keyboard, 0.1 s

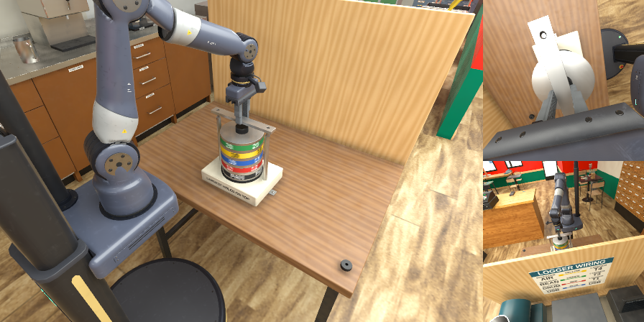R 0 485 815, -1 100 0, -57 -1 -82, 29. Base. Camera 758, 0 63 77, 100 1 0

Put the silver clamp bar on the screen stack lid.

> f3 x29
